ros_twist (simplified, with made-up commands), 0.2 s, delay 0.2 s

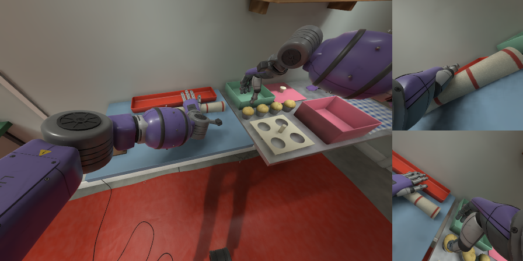R 585 -320 103, 0 0 -100, 100 1 0, 55, tips 15 11 124, 21 82 125, 4 82 125, -13 83 122. L 675 -117 -19, 55 -9 -83, -84 -6 -54, 31, tips 55 -103 76, 26 -144 97, 4 -154 102, -18 -145 97. Base. Camera 190 -17 399, 65 -15 -74, -23 -97 0

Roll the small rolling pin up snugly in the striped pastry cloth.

right_twist: {linear: {x: 0.000, y: 0.000, z: 0.000}, angular: {x: 0.00, y: 0.00, z: 0.00}}
right_gripper: {position: 0.056}
right_thumb: {thumb_x: 0.000, thumb_y: 0.000, thumb_z: 0.000}
right_index: {index_x: 0.000, index_y: 0.000, index_z: 0.000}
right_middle: {middle_x: 0.000, middle_y: 0.000, middle_z: 0.000}
right_ring: {ring_x: 0.000, ring_y: 0.000, ring_z: 0.000}
left_twist: {linear: {x: 0.000, y: 0.000, z: 0.000}, angular: {x: 0.00, y: 0.00, z: 0.00}}
left_gripper: {position: 0.030}
left_thumb: {thumb_x: 0.000, thumb_y: 0.000, thumb_z: 0.000}
left_index: {index_x: 0.000, index_y: 0.000, index_z: 0.000}
left_middle: {middle_x: 0.000, middle_y: 0.000, middle_z: 0.000}
left_ring: {ring_x: 0.000, ring_y: 0.000, ring_z: 0.000}
cmd_vel: {linear: {x: 0.000, y: 0.000}, angular: {z: 0.00}}
